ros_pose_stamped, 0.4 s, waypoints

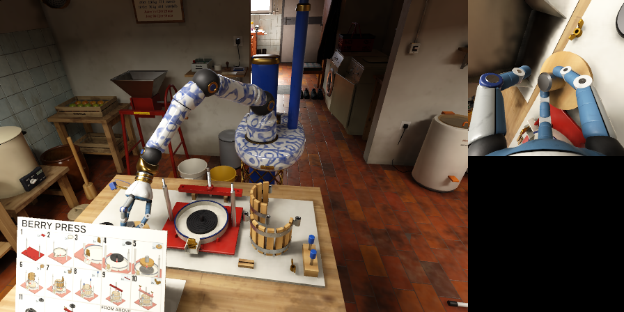R 626 -400 909, 76 -9 -64, -64 7 -77, 38, tips 0 -36 147, 22 9 151, -20 8 151. Base. Camera 1187 55 1545, -84 -14 -52, -15 99 -3
pose: {position: {x: 0.6264, y: -0.4004, z: 0.9095}, orientation: {x: -0.603, y: 0.677, z: -0.316, w: 0.281}}
gripper: {position: 0.0381}
thumb: {thumb_x: 0.0000, thumb_y: -0.0358, thumb_z: 0.1466}
index: {index_x: 0.0223, index_y: 0.0088, index_z: 0.1509}
middle: {middle_x: -0.0197, middle_y: 0.0083, middle_z: 0.1505}
base: {forward: 0.0000, left: 0.0000, turn_left: 0.000}

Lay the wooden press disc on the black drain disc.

pose: {position: {x: 0.6366, y: -0.3145, z: 0.9965}, orientation: {x: -0.612, y: 0.668, z: -0.313, w: 0.286}}
gripper: {position: 0.0228}
thumb: {thumb_x: 0.0000, thumb_y: -0.0362, thumb_z: 0.1466}
index: {index_x: 0.0063, index_y: 0.0049, index_z: 0.1452}
middle: {middle_x: -0.0038, middle_y: 0.0043, middle_z: 0.1450}
base: {forward: 0.0001, left: 0.0000, turn_left: 0.000}
